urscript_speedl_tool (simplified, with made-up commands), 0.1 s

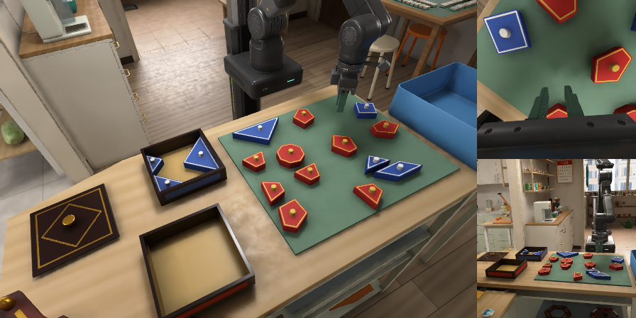R 291 528 728, -1 100 -1, -22 -1 -98, 26. Base. Camera 616, -4 72 69, 100 6 0

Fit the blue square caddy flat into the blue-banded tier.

speedl(in_tool([0.183, -0.146, -0.003, 0.00, 0.00, 0.00]), a=5)
rq_move(196)
set_base([0.000, 0.000, 0.00])
